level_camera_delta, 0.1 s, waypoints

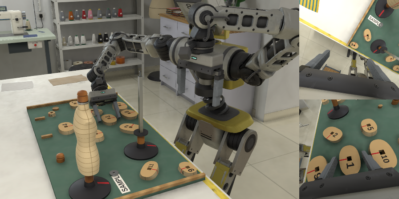R -168 586 1249, 32 67 -67, -90 0 -43, 73. L 130 326 836, 0 100 0, -67 0 74, 110. Base. Camera 613, 0 38 93, 100 0 0

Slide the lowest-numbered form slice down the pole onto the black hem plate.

R500500500500501500474 L500500500 B500500500
